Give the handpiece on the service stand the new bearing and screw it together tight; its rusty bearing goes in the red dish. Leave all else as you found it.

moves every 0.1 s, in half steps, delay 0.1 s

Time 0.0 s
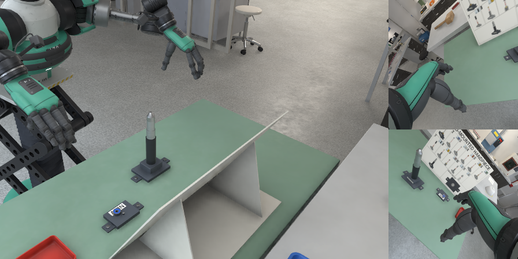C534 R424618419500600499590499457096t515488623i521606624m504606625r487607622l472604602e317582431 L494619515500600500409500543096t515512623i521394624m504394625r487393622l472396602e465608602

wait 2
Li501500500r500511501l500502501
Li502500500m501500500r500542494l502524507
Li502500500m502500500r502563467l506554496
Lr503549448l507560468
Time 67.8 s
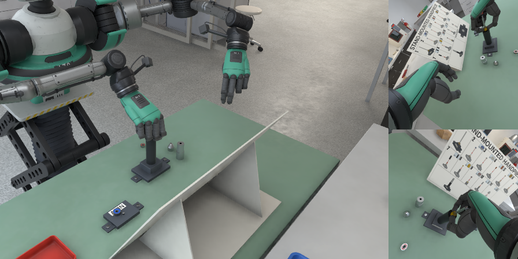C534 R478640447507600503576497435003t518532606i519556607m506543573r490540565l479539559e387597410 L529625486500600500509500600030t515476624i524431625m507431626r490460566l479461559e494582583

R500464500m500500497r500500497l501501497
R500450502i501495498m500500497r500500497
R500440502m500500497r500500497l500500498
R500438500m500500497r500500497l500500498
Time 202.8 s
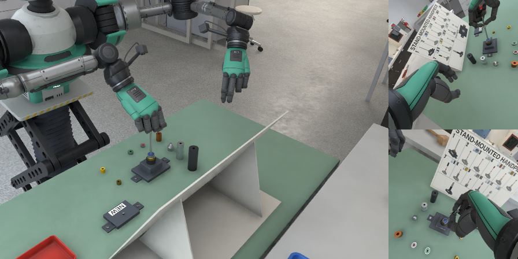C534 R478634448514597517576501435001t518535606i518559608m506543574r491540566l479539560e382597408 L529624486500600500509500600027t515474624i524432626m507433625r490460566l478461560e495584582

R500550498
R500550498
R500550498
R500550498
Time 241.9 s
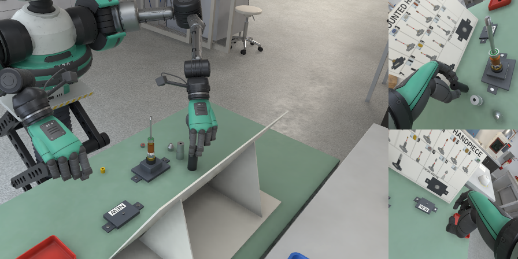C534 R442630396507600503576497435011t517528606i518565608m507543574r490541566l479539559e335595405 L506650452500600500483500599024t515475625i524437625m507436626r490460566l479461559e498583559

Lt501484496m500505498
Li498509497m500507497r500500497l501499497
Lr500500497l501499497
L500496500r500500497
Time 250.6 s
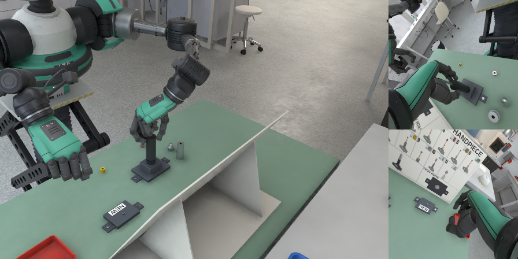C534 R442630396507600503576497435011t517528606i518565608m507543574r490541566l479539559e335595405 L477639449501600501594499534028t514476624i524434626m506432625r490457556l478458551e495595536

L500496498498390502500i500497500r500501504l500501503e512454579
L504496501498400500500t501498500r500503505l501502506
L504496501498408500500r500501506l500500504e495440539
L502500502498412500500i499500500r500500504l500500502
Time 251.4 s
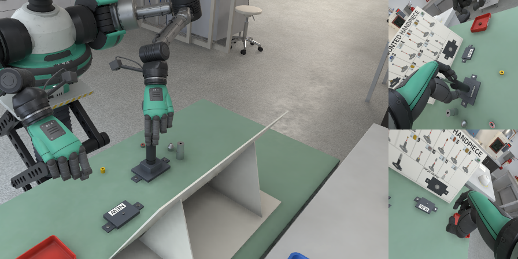C534 R442630396507600503576497435011t517528606i518565608m507543574r490541566l479539559e335594405 L477639449500600500476500597029t515475624i523430626m506431625r490459564l478460557e496576553

L500498498502390500500r500500501l501500501e472466419
L498498500502382500500
L498498500502378500500l500501501e457484397
L498500498502378500500
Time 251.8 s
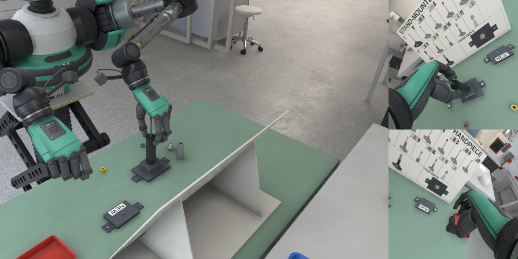C534 R442629396507600503576497435011t517528606i518565608m507543574r490541566l479539559e335595405 L477639448500600500414500551030t515475624i523430626m506431625r490459566l479460559e490570538

L498500498502378500500e449510401
L498502502502378502500i500505500m500503500
L498502502502378502500i500506500m500504500e452528423
L496502500502378502500i500506500m500504500e447516430
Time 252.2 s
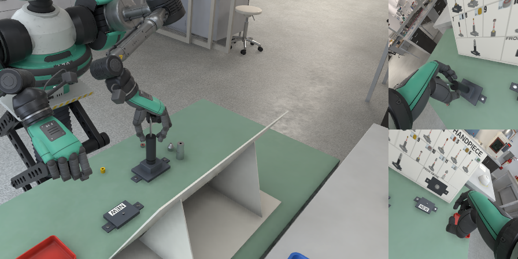C534 R442630396507600503576497435011t517528606i518565608m507543574r490541566l479539559e335595405 L477639448500600499406500465029t515476624i523432626m506432625r490459566l478461559e481572518

L496498500502378502500i500506500m500504500
L498496500500394500500i500506500m500504500e467522462
L498502500500440500500t500495499i500503499m500502499
L498498498500480500500t501488497i499505497m500503498r500500498l501499498
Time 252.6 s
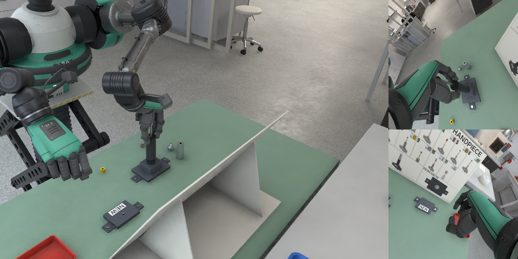C534 R442630396507600503576497435011t517528606i518565608m507543574r490541566l479539559e335594405 L477639449500600500466500406024t515476624i524438626m506436625r490459566l478461559e471577506

Lt502483496i498507497m500507497r500500497
Li498509497m500508497r500500497l501500497
L498498500500516500500m500509497r500500497l500500498
Re498500500 L498498500500560500500i498510497r500500497l500500498e517486520
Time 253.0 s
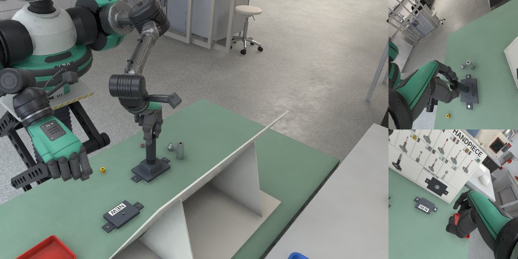C534 R442630396507600503576497435011t517528606i518565608m507543574r490541566l479539559e335595405 L477639449500600500474500404021t516472624i524438625m506436625r490459563l479461557e471577506

L498498500500602500500t500486496r500500497l500500498e523462537
L500498500500620500500t499485496r500500497l501499498
L498498502500624500500
L498498502500622500500i499509497r500499497l500499498
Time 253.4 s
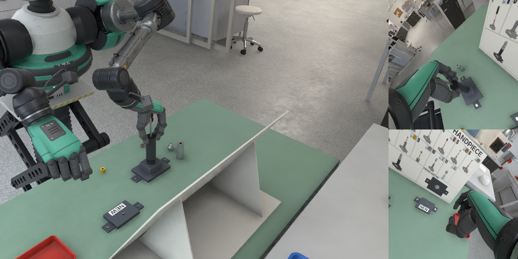C534 R442630396507600503576497435011t517528606i518565608m507543574r490541566l479539559e335594405 L477639448500600500423500436020t516472624i523438625m507436625r490460560l479460554e475571512

L500498502500622500500e545474583
L500498502500624500500
L498498502500624500500m499507497r499499499l500499499e547496599
L500498502498622500500
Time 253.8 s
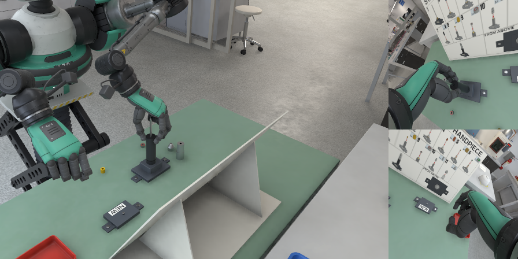C534 R442630396507600504576497435011t517528606i518565608m507543574r490541566l479539559e335595405 L477639448500600501405499530020t516473624i524438625m507437625r490459557l479459552e487566534

L500498504498620500500e541524600
L500498504498610498500t498485495r500499499l500500499
L500498504496602499500e522530566
L502498504496594500500
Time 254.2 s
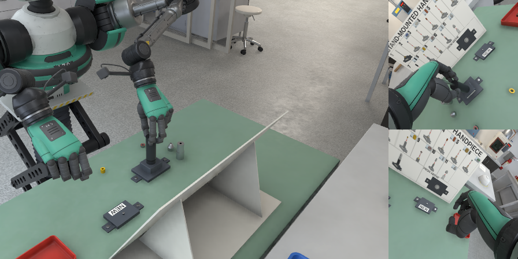C534 R442630396507600504576497435011t517528606i518565608m507543574r490541566l479539559e335595405 L477639448500600501459499591020t516472624i524438625m506436625r490458556l478458551e494571551

L504498501498588500500
L504498501498584500500
L502498500498588500500e518584498
L500498500498594500500e515608476
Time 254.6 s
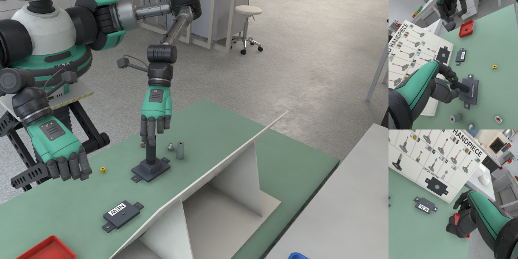C534 R442630396507600503576497435011t517528606i518565608m507543574r490541566l479539559e335595405 L476639448500600501522499598020t516472624i524438625m506436625r490457556l478458551e498584553

L500500502498600500500
L500500500498610500500
L500500500500618500500
L500500500500622500500e464510388
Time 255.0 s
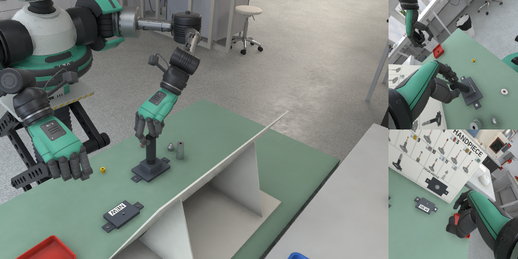C534 R442630396507600503576497435011t517528606i518565608m507543574r490541566l479539559e335595405 L476639449501600500584499555020t515472624i524438625m506436625r490457556l478458551e496597539

L500500500500624500500t500491498i499505499m500505498e451488383
L500500498500624500500t500498500i500501500m500501500
L500500498500586500500t500501500i500499500m500499500
L498500498500494500500t499501500i500499500m500498500e502496504
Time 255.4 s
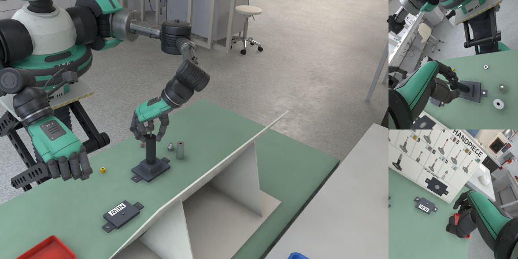C534 R442630396507600503576497435011t517528606i518565608m507543574r490541566l479539559e335595405 L477639449500600500598500480021t516473624i524438626m506436625r490457556l478458551e488595521

L500500500500416500500t499501500i500498500m500497500e546500575
L502498504500384502500t499501500
L500498504500378502500i500499499
L498496500500378502500e534484611
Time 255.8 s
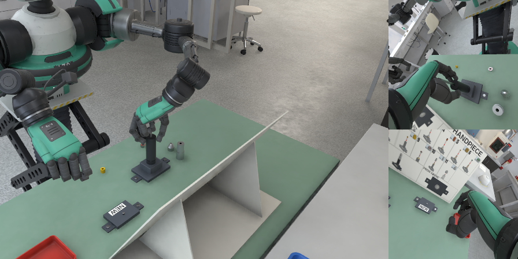C534 R442630396507600503576497435011t517528606i518565608m507543574r490541566l479539559e335595405 L477639448501600500599499517026t515476624i524435626m506434625r490457556l478458551e493596531

L498496500498382502500t500499500i500498500m500498500r500501501l500501501
L500496500498394500500i500496500r500502502e509454575
L504496501498402500500i499497500r500502506l501502505
L504498501498408502500l500500504e494440531
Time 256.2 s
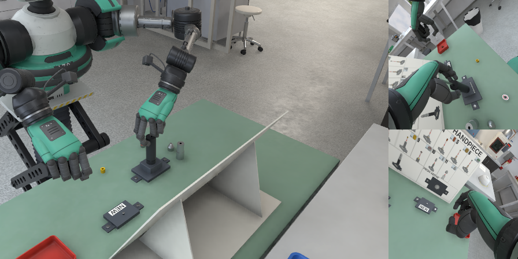C534 R442630396507600503576497435011t517528606i518565608m507543574r490541566l479539559e335595405 L476639448501600501552499585028t515475624i524433625m506432625r490459557l478459552e498590550

L500500502498412502500l501501503
L498498500500414500500r500500502l500500502
L498498500500410500500m501499500r500500502e485452474
L500498498500406500500r500500502l500500502
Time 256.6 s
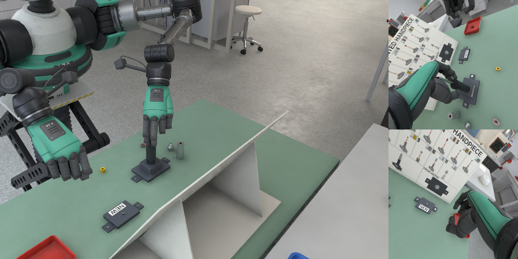C534 R442630396507600503576497435011t517528606i518565608m507543574r490541566l479539559e335595405 L477639449500600500480500598029t515475624i523432625m506431625r490460563l478460556e496576553

L500500498502398500500r500500502e478460438
L500500500502388502500r500500502l501500502
L500498498502380500500r500500502e461476400
L500498498502378500500
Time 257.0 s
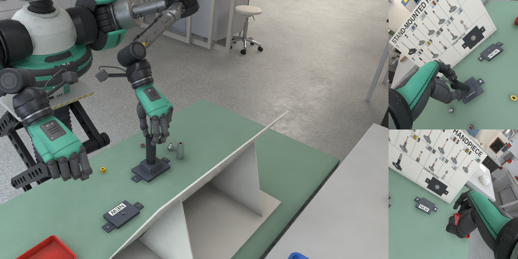C534 R442630396507600503576497435011t517528606i518565608m507543574r490541566l479539559e335595405 L477639449499600499417499556029t515475624i523432625m507431625r490460565l479461559e490570537

L498500500502378500500e453502399
L498500500502378500500
L498500500504378500500t500501500i500503500m500504500e453526415
L496502502502378502500e448520422
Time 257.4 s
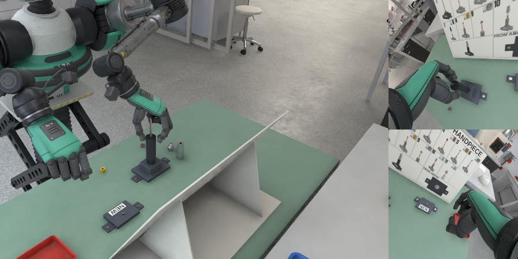C534 R442630396507600503576497435011t517528606i518565608m507543574r490541566l479539559e335595405 L477639448500600499402500482030t515476624i523432625m507430625r490460566l479460559e483571522

L496500502502378502500i500504500m500505500e451516433
L498498500500378502500i500504500m500505500
L498500500500402502500m500505500e471526461
L498500500500450502500i500501500m499500500
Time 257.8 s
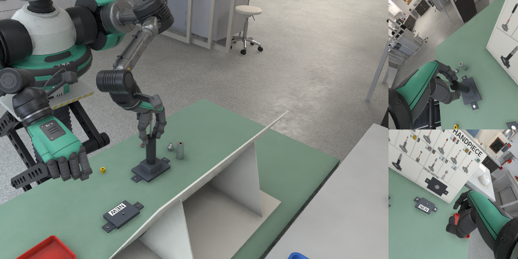C534 R442630396507600503576497435011t517528606i518565608m507543574r490541566l479539559e335595405 L477639448500600500453500412026t514477624i524436625m507435625r490460566l479460559e473576508

R500498500 L498498498500486500500t501495500m499502499r500500499
Lt501489498i499503499m499505497r500500497l500500498
Lt502484496i499507498m500508496
L500500500500524500500t501485496m500509497r500500497l501500497e509500509
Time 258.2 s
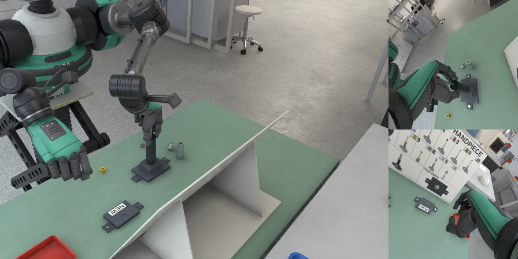C534 R442630396507600503576497435011t517528606i518565608m507543574r490541566l479539559e335595405 L477639449500600500475500403022t515473624i523436625m506436625r490460564l479460558e471577505

L500498500500570500500t501485496i499509498m500510497r500500497
L500498500500606500500r500500497l501499498e521454542
L500498500500618500500r500500497l500500498
L500500502500620500500r500500497l500500498
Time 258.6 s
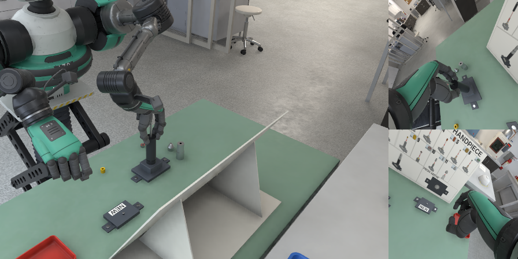C534 R442630396507600503576497435011t517528606i518565608m507543574r490541566l479539559e335595405 L477639448500600500435500424021t516472624i524437625m506436625r490460561l479460555e474573510

L500500502500620500500
L500498502500620500500m500508497r500499498l500499498
L500498502500620500500e546486593
L500498502498620500500
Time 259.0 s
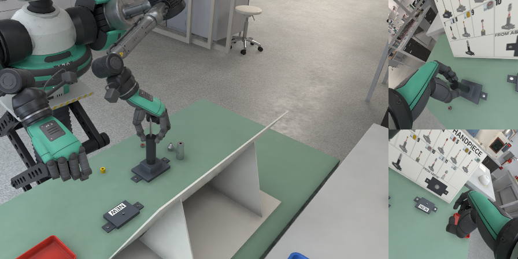C534 R442630396507600504576497435011t517528606i518565608m507543574r490541566l479539559e335595405 L477639448500600500400500502021t516473624i524438625m506437625r490460558l479460553e483567525

L500500502498620500500t499485496r500499499l500499499e545514603
L500500502498616500500
L500498502498608500500e528528579
L500500502498598500500r499499499l500500499
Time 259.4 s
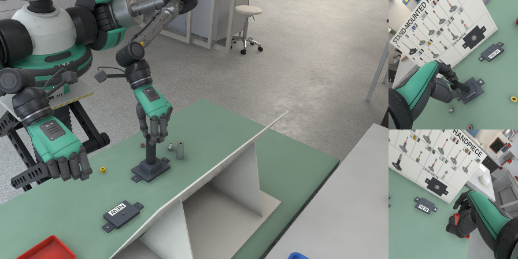C534 R442629396507600503576497435011t517528606i518565608m507543574r490541566l479539559e335595405 L477639448500600501438500579021t516473624i524437625m506437625r490459557l478458552e492569545

L502498502498590500500
L502498502498584502500
L502500502500582502500
L500500500500588502500e517588488
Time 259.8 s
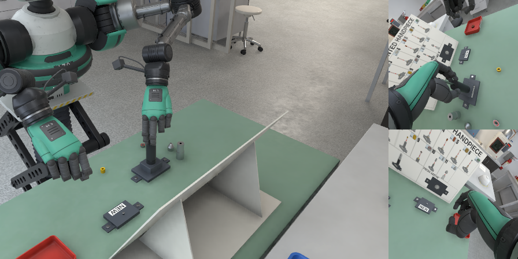C534 R442630396507600503576497435011t517528606i518565608m507543574r490541566l479539559e335595405 L477639448501600500503500600021t516472624i524437626m506436626r490458556l478458551e496577554

L498500500500594502500e512606468
L498502502500600502500
L500502500500610500500
L500500500500618500500
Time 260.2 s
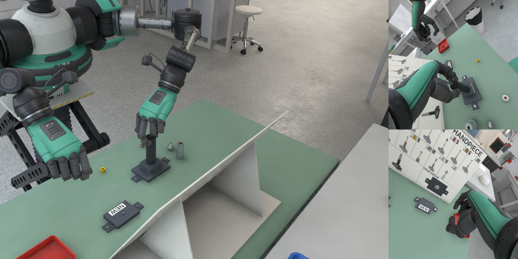C534 R442630396507600503576497435011t517528606i518565608m507543574r490541566l479539559e335595405 L476639449501600500566499575021t515472624i524438625m506436626r490458556l478458551e498594548

L500502500500622500500e462506390
L500502500500622500500t500492498i499504499m500504498e449484383
L500502500500622498500t500499500i500499500m500500501
L498500500502568498500t500501500m500499500
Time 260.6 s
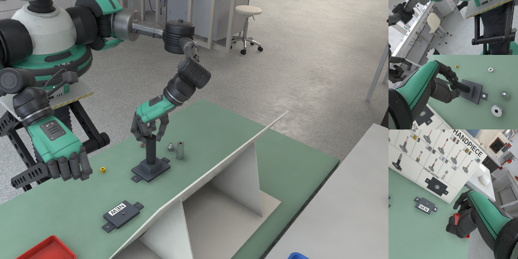C534 R442630396507600503576497435011t517528606i518565608m507543574r490541566l479539559e335595405 L477639449499600499599501486021t515473624i524437626m506436626r490458556l478458551e487595520

L498500498502472498500t500501500i500499500m500498500
L500502500502404498500t499501500i500498500m500497500e549502589
L502500504502382500500t499501500i500497500m500497500
L500498502500378502500t500502500i500497500m500497500e545492617
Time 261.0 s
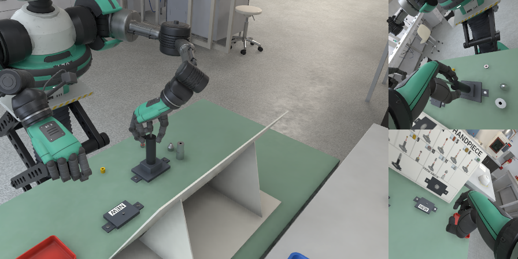C534 R442630396507600503576497435011t517528606i518565608m507543574r490541566l479539559e335595405 L476640449500600500599499510027t515476624i524435626m506434626r490458556l478458551e493596532

L498498500498376500500t500501500i500496500m500497500r500501502l500501502
L500498500498382500500t500499500r500501504l500501503e520468596
L502496500498394502500l501503504e507448572
L504496501498404502500r500501506l501501505
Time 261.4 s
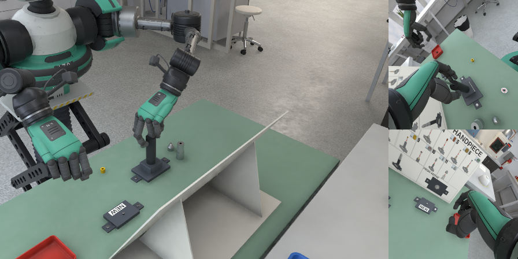C534 R442630396507600503576497435011t517528606i518565608m507543574r490541566l479539559e335595405 L476639449501600501564499577031t515477624i524431626m506431626r490459558l478459552e498592548

L502496502498410500500m500500499
L500500500498414500500r500501505l501500503
L500500500500412502500r500500502l500500502e487446492
L500498500500408502500r500500502
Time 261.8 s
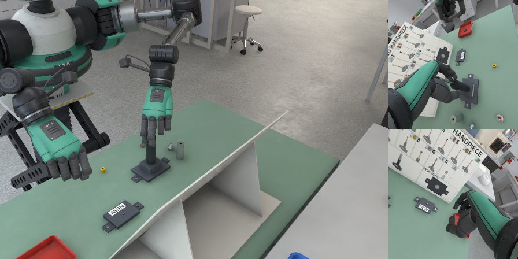C534 R442630396507600503576497435011t517528606i518565608m507543574r490541566l479539559e335595405 L477639449500600500502500600030t515476624i524431626m506431625r490460564l479461558e497581555

L498498498500406500500l500500501e480454450
L498502498502398500500
L500500500502386500500e469470411
L500498500502380500500
